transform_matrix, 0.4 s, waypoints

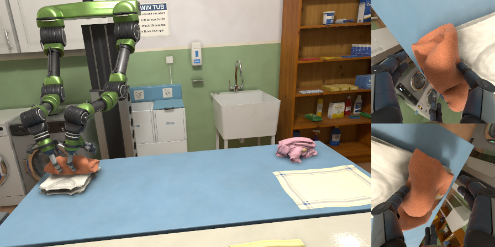R 595 -53 948, -46 0 -89, -78 -47 41, 99, tips 0 -59 146, 12 57 147, -12 58 147. L 595 67 949, -46 0 -89, 78 -47 -41, 99, tips 0 58 145, 12 -57 147, -12 -57 147. Base. Camera 1690 617 1458, -95 -6 -31, -4 100 -6
right matrix: 0.416 -0.783 -0.463 0.595 -0.882 -0.471 0.004 -0.053 -0.221 0.407 -0.886 0.948; gripper: 0.099; thumb: 0.000 -0.059 0.146; index: 0.012 0.057 0.147; middle: -0.012 0.058 0.147
left matrix: 0.416 0.782 -0.464 0.595 0.882 -0.471 -0.003 0.067 -0.221 -0.408 -0.886 0.949; gripper: 0.099; thumb: 0.000 0.058 0.145; index: 0.012 -0.057 0.147; middle: -0.012 -0.057 0.147
base: 0.000 0.000 0.000

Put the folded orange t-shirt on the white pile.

right matrix: 0.433 -0.860 -0.269 0.592 -0.893 -0.450 0.002 -0.051 -0.123 0.240 -0.963 0.950; gripper: 0.100
left matrix: 0.429 0.862 -0.271 0.592 0.895 -0.446 0.001 0.066 -0.120 -0.243 -0.963 0.950; gripper: 0.100; index: 0.012 -0.057 0.146; middle: -0.012 -0.057 0.146
